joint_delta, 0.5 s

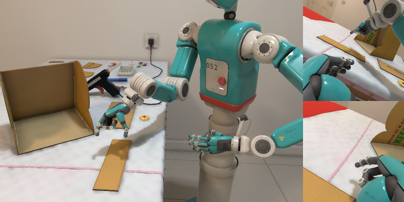R joints 42 -14 -11 81 -23 -71 70, 495 -35 82, 41 40 -82, 71 -71 0, 46, tips 10 -7 79, 10 69 80, 4 29 49, -7 26 44, -14 26 40. L joints 19 68 -58 107 9 31 118, 274 99 57, -17 -97 -16, -99 17 -2, 63, tips 10 8 81, 14 -69 82, 3 -70 83, -8 -70 80, -19 -69 68. Torso joints 280. Camera 795 476 435, -60 -69 -40, -76 65 0

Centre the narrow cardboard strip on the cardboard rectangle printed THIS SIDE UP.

R487525457450507549563501t500500500i500500500m500500500r500501500l500500500 L502497498495498502502500
